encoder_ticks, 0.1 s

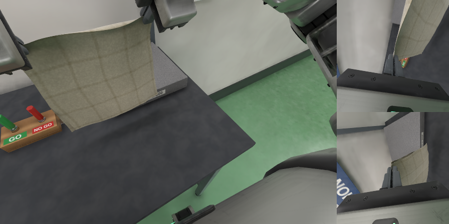R joints 85 43 -57 131 -121 103 -21, 444 -135 321, 74 8 -67, -67 -7 -74, 2. L joints 133 29 -103 129 -102 86 -164, 418 90 321, 73 10 -68, -67 -8 -74, 2. Torso joints 409. Base. Head -24 52. Camera 109 -31 455, 56 -25 -79, -41 -91 0
3020,2533,1405,3544,674,3221,1804,2,3560,2384,872,3513,890,3026,177,2,409,0,0,2048,1775,2639

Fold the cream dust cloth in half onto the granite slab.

3020,2533,1405,3544,674,3221,1805,0,3560,2384,872,3513,890,3026,176,0,409,0,0,2048,1776,2638
